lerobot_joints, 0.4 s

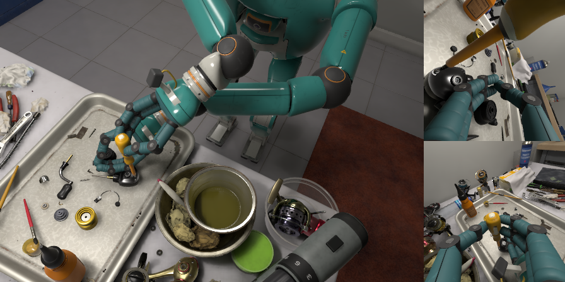R joints 149 17 -111 42 -109 79 6, 785 -20 902, 72 -46 -52, -57 -82 -8, 16, tips 0 -18 145, 12 15 145, -12 16 146. L joints 116 35 -76 70 -155 35 36, 796 -94 782, 81 -46 -35, 1 -60 80, 0, tips 0 7 145, 12 -1 145, -12 -2 146. Torso joints 230. Camera 1026 223 1375, -55 -20 -81, -46 88 9
{"right_j1.pos": 148.8, "right_j2.pos": 16.9, "right_j3.pos": -110.9, "right_j4.pos": 42.1, "right_j5.pos": -109.2, "right_j6.pos": 79.5, "right_j7.pos": 6.1, "right_grip.pos": 13, "right_thumb_x.pos": 0.0, "right_thumb_y.pos": -17.6, "right_thumb_z.pos": 144.8, "right_index_x.pos": 11.5, "right_index_y.pos": 15.1, "right_index_z.pos": 145.5, "right_middle_x.pos": -11.5, "right_middle_y.pos": 15.6, "right_middle_z.pos": 145.5, "left_j1.pos": 116.3, "left_j2.pos": 34.9, "left_j3.pos": -76.2, "left_j4.pos": 70.3, "left_j5.pos": -155.1, "left_j6.pos": 34.5, "left_j7.pos": 36.0, "left_grip.pos": 0, "left_thumb_x.pos": 0.0, "left_thumb_y.pos": 7.3, "left_thumb_z.pos": 144.7, "left_index_x.pos": 11.5, "left_index_y.pos": -0.7, "left_index_z.pos": 145.1, "left_middle_x.pos": -11.5, "left_middle_y.pos": -2.1, "left_middle_z.pos": 146.1, "t1.pos": 230.5}

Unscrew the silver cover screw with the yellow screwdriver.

{"right_j1.pos": 148.6, "right_j2.pos": 17.1, "right_j3.pos": -111.1, "right_j4.pos": 42.9, "right_j5.pos": -109.5, "right_j6.pos": 79.3, "right_j7.pos": 6.9, "right_grip.pos": 1, "right_thumb_x.pos": 0.0, "right_thumb_y.pos": 5.1, "right_thumb_z.pos": 133.9, "right_index_x.pos": 11.5, "right_index_y.pos": -4.7, "right_index_z.pos": 136.6, "right_middle_x.pos": -11.5, "right_middle_y.pos": -0.6, "right_middle_z.pos": 139.2, "left_j1.pos": 115.5, "left_j2.pos": 34.6, "left_j3.pos": -75.8, "left_j4.pos": 69.9, "left_j5.pos": -156.5, "left_j6.pos": 34.0, "left_j7.pos": 36.9, "left_grip.pos": 0, "left_thumb_x.pos": 0.0, "left_thumb_y.pos": 6.3, "left_thumb_z.pos": 143.9, "left_index_x.pos": 11.5, "left_index_y.pos": -1.8, "left_index_z.pos": 145.4, "left_middle_x.pos": -11.5, "left_middle_y.pos": -1.6, "left_middle_z.pos": 145.9, "t1.pos": 230.3}
